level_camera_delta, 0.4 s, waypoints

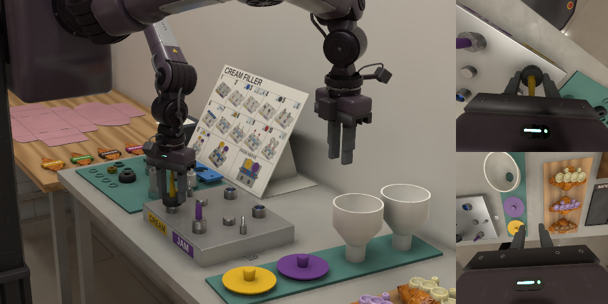R 209 468 1320, 0 100 0, 51 0 -86, 28. L -135 677 1629, 0 100 0, -84 0 55, 45. Base. Camera 1613, 0 33 94, 100 1 0

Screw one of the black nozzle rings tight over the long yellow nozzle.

R501500500500501500500 L500502500500500500513 B500500500
